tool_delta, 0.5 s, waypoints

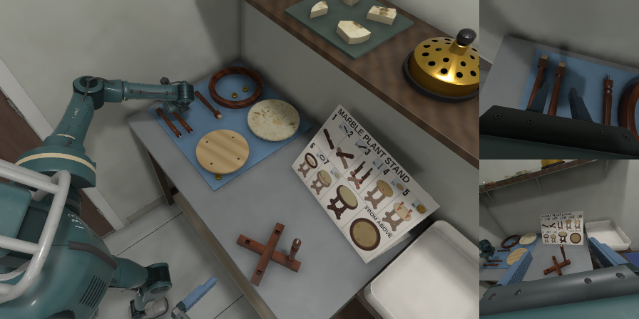R -12 631 111, 64 29 71, 74 -1 -67, 110. L -264 1000 926, -35 82 46, 79 -1 61, 38. Base. Camera 1073, -1 83 56, 100 1 0

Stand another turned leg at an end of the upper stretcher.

R500500500 L487498547499498501500 B500500500
